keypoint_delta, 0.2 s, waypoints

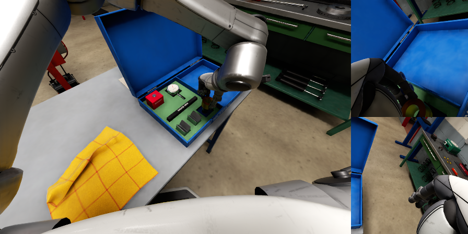R 423 54 402, 0 100 0, -14 0 99, 104, tips 9 -10 133, 25 112 135, 7 113 135, -11 113 131. L 124 371 349, -1 100 -1, 26 0 -96, 38, tips 14 -20 134, 26 -74 135, 6 -75 135, -11 -46 60. Base. Head -8 54. Camera 1271, 0 81 59, 100 0 0

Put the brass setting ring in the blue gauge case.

R499500500501500500501499500t500500500 L501510501498500514506500487t500471493i498514496m500515494r500500500 B500500500 E499499
